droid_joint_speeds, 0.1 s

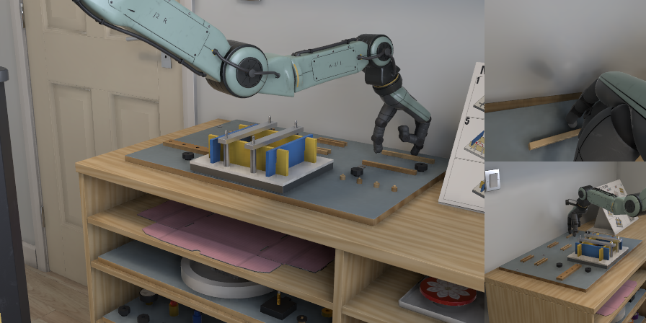R joints 11 50 48 -5 -67 25, 851 -137 40, -3 19 -98, 84 -54 -13, 46, tips 20 12 147, 18 102 149, 8 52 89, -13 48 80. Torso joints 590. Base. Camera -442 -1012 495, 64 70 -31, 74 -68 0

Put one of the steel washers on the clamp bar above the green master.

[-0.10, -0.12, 0.23, -0.05, -0.12, 0.10, 0.61, 0.000, 0.000, 0.000, 0.000, 0.000, 0.000, 0.000, 0.000, 0.000, 0.000, 0.000, 0.000, 0.000, 0.000, 0.000, 0.00]
